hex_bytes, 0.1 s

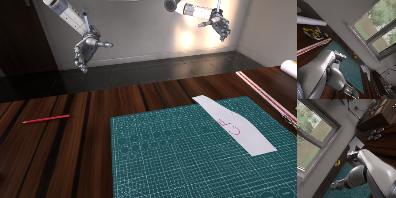R -172 208 540, 76 8 -65, -65 9 -75, 96, tips 32 -2 125, 23 113 121, 4 113 125, -13 109 121, -28 104 102. L 278 201 800, -77 11 -63, -64 -7 77, 96, tips 15 12 123, 21 -106 124, 4 -106 125, -13 -107 122, -28 -104 102. Camera 447, -2 59 81, 100 3 0

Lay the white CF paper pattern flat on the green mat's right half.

8008008008008008006CB81990475F81C8507A58078747A67D98707B07C18467B6800800800800800800000800800800800800800800800800800800800800800800
